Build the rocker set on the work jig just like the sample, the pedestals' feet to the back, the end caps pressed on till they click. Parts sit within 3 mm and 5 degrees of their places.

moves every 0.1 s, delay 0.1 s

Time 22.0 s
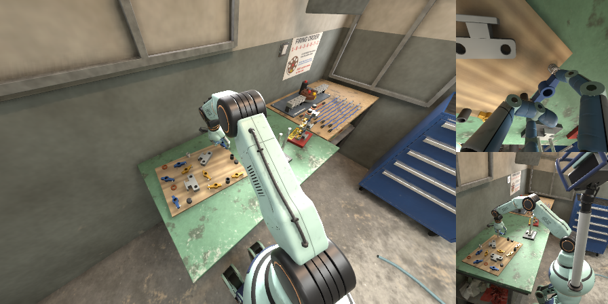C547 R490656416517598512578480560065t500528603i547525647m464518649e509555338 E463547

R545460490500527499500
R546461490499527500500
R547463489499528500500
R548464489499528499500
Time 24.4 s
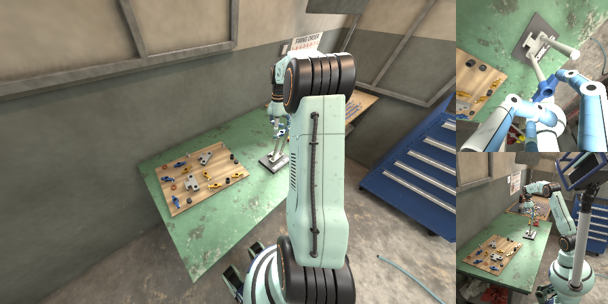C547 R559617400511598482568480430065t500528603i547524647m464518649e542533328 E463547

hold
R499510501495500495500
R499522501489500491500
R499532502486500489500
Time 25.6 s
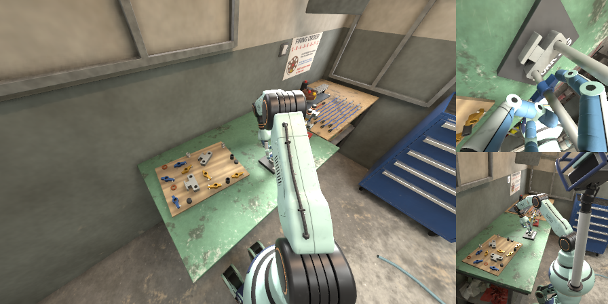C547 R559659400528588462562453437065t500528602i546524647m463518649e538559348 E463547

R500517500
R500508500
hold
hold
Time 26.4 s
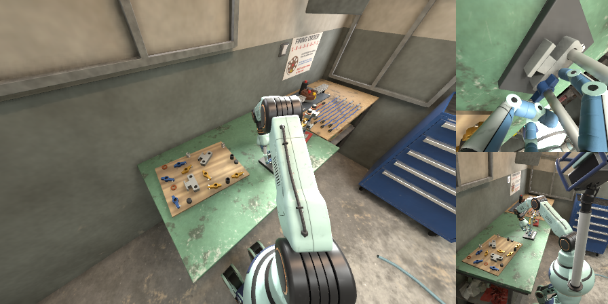C547 R559665400528588462562453437076t500528602i553529647m456522649e538563351 E463547

Rt500500501i499499500m501500500
Ri495497501m504497500
Rt500500499m505497500
Rt500499497
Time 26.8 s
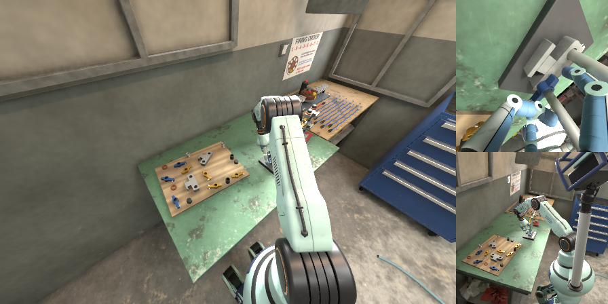C547 R559665400528588462562453437079t500528603i555529647m454523649e538563351 E463547

Rt500498500m502499500
Rt500498499i499500500m501501499
Rt500499498i499501500m501502499
Rt500500496m500503498
R499499501t500500496
R494491508t500500498i499501499
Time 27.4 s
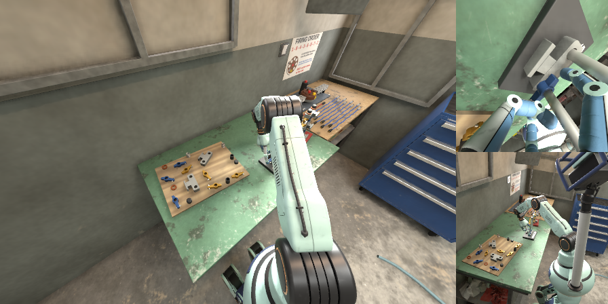C547 R558665400528588462562453437075t500526598i553529647m457524647e538563351 E463547

R487482513500498501500
R479482507502484502500t500501501
R473487496504469504500
R473493484505458506500t500501501
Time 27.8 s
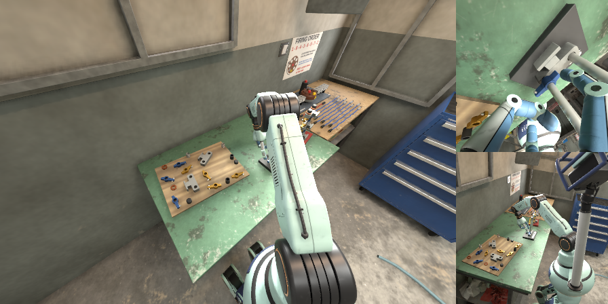C547 R552659403532590469573456448075t500527598i552530646m456525647e535561349 E463547

R475499476504452508500t500501502
R477501473503451509500
R477501474501451509500t500500502
R477501473499451509500t500500502
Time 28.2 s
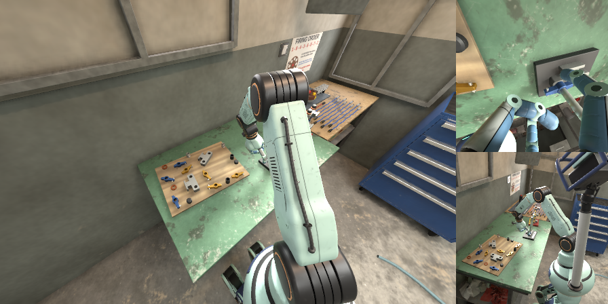C547 R541659395532595499594468509076t500528600i552530646m456525647e527541335 E463547

R477502474497451509500t500500502
R477502475496451509500
R478502476494451508500
R478502476492451507500
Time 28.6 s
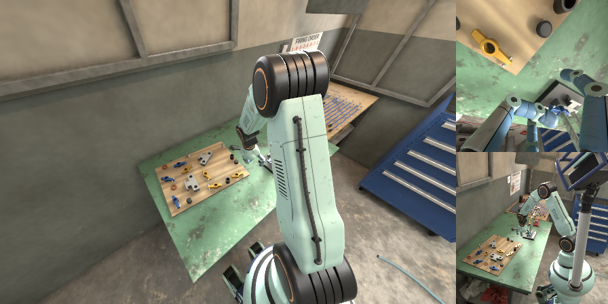C547 R530659384515598513565480574076t500528602i552530646m456525647e526530323 E463547

R477502476491451506500
R477502477491452504500
R478502479491455503500
R483502484492464502500
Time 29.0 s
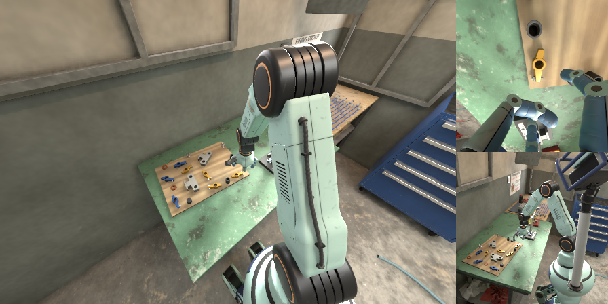C547 R519660373502600507498493600076t500528602i552530646m456525647e526527319 E463547

R488501489495475500500
R494501494497487500500
hold
hold
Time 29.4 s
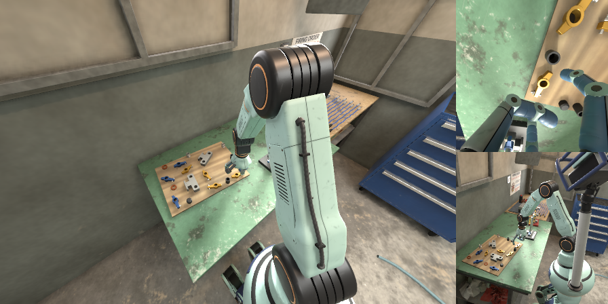C547 R515661368500600500467500594076t500528602i552530646m456525647e524527318 E463547

R500500501
hold
hold
Ri497498500m495503499
hold
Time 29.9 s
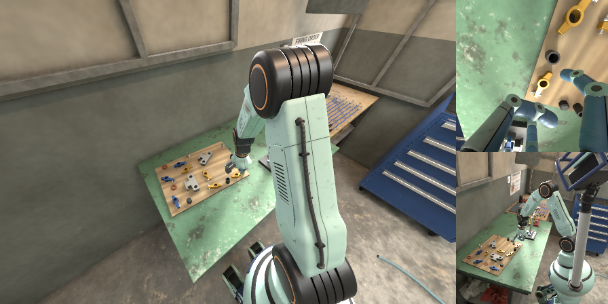C547 R515661369500600500467500594076t500528602i552530646m456525647e524527318 E463547

hold
Rm498501500
hold
hold
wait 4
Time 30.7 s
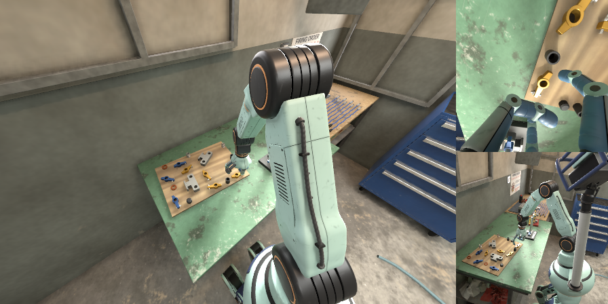C547 R515661369500600500467500595078t500528602i549528646m451528646e524527318 E463547

R501511502500496500500
R502522503500492500500
R501524503500494500500
R500520501
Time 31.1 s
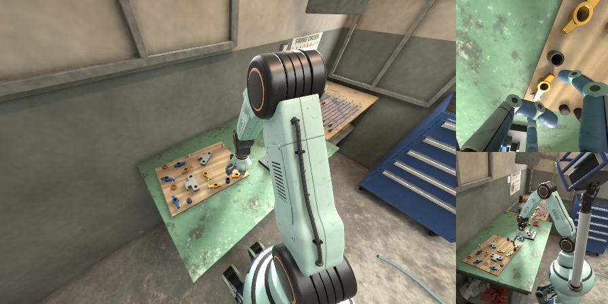C546 R515666369500600500462500592078t500528602i549528646m451528646e524530322 E463547

R500512500
hold
hold
Ri492495500m508496500
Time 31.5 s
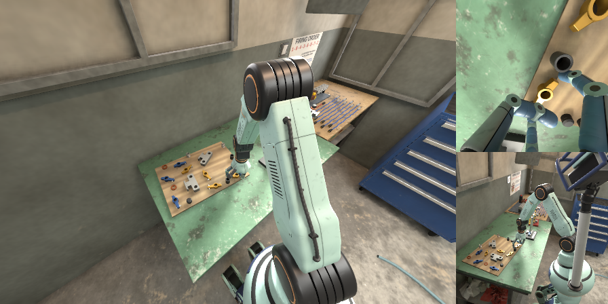C547 R515671370500600500460500592078t500528602i549528646m451528646e523534326 E463547

Ri488493500m512493500
Rm512494500
Ri490494500m511494500
Ri489495499m512495499
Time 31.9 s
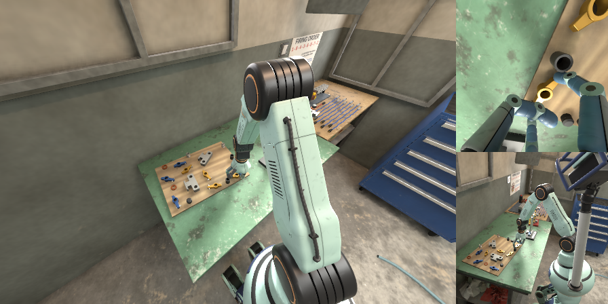C547 R515671370500600500460500592067t500528602i542523647m458523647e523533326 E463547

hold
Ri488498499m511498499
hold
hold
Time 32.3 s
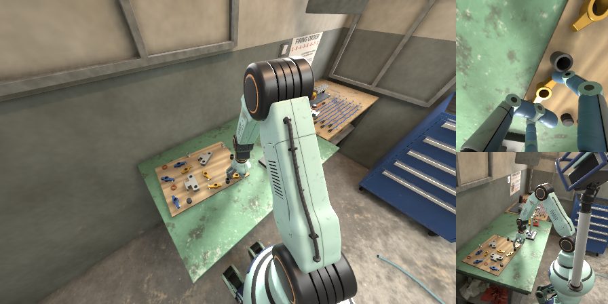C547 R515671370500600500460500592065t500528602i542521647m459521647e523533326 E463547

R500488500
R502474501500499500500
R511464508500495500500
R521460517500492500500
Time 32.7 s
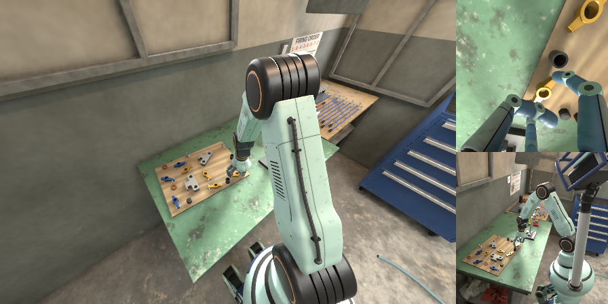C547 R516666370500600500460500591065t500528602i542521647m458521647e524530322 E463547

R529460526500489500500
R534462530500486500500
R536463531500485500500
R536463531500485500500
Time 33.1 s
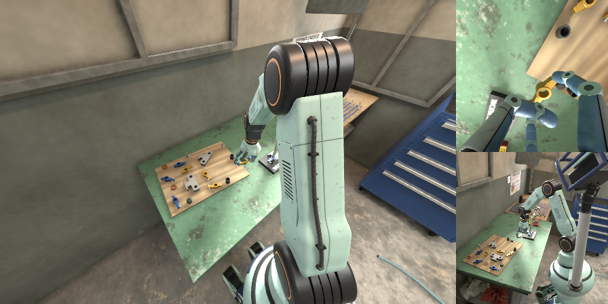C547 R528648380500600501445499584065t500528602i542521647m458521647e531525317 E463547

R536464531500485500500
R536463532500485499500
R537464532500486499500
R538464530500486500500
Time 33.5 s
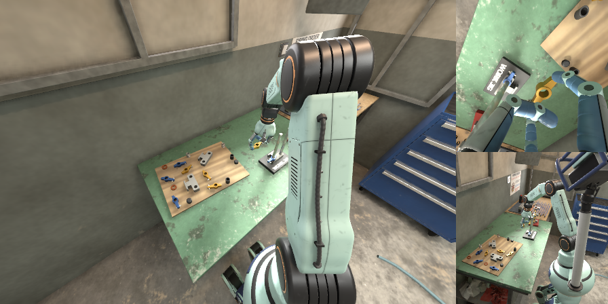C547 R544632394499600500427499569065t500528602i542521647m458521647e537525319 E463547

R541466527500485500500
R545468524501484499500
R549473519501484499500
R550477513500484500500
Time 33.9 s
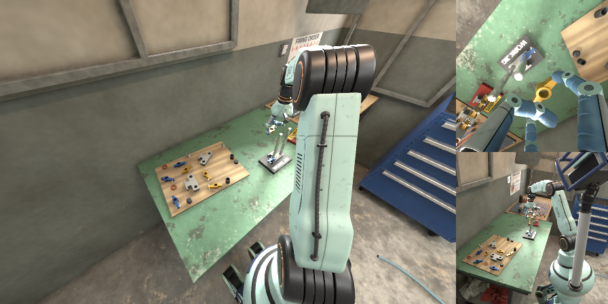C547 R565615407500600500412500547065t500528602i542521647m458521647e548530325 E463547

R545483507500487500500
R536490502501490500500
R520495500
R506498500500499499500
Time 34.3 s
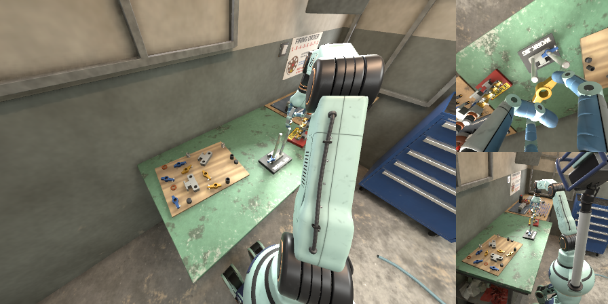C547 R582609409499600500405499531065t500528602i542521647m458521647e554533328 E463547

hold
hold
R500510499
R500519499
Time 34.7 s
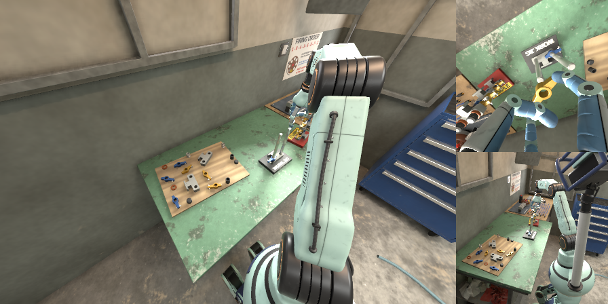C547 R584608409500600500405500531065t500528602i542521647m458521647e555533328 E463547

R500519499500501499500
R500514500
R500507500
hold
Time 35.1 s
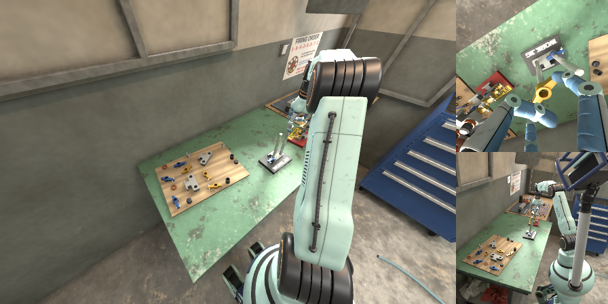C547 R584616409501600500405501531065t500528602i542521647m458521647e555534329 E463547

hold
R501508500503500508500
R502517499506500516500
R503520499508500524500
